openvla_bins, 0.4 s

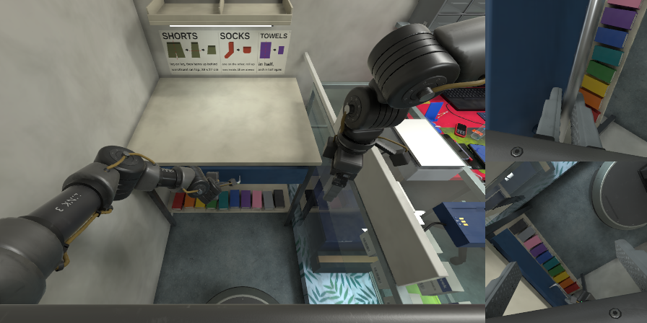R 222 39 507, 0 63 78, -36 73 -58, 108. L -122 96 926, 0 -3 100, 0 100 3, 12. Base. Head 0 52. Camera 831, 0 -62 -78

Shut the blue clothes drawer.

128 128 128 128 128 128 250 128 122 132 128 128 128 0 128 128 128 128 128
